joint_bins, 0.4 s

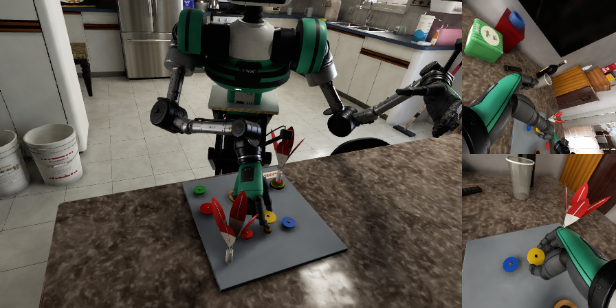R joints 48 11 -52 91 11 -73 79, 580 63 54, 12 43 -90, 96 -28 -1, 23, tips 15 19 125, 15 71 125, 6 44 68, -10 40 60, -21 40 55. L joints 18 29 43 115 79 -82 65, 481 382 332, 43 -90 -9, -87 -44 23, 96, tips 15 12 123, 21 -106 124, 4 -106 125, -13 -107 122, -28 -104 102. Torso joints 238. Camera 1073 -42 541, -84 1 -54, -4 100 7

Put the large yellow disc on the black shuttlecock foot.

101 166 130 199 127 103 141 23 128 128 128 128 128 128 128 128 127 128 129 127 128 129 126 128 128 128 128 128 128 128 255 128 128 128 128 128 128 128 128 128 128 128 128 128 128 128 128
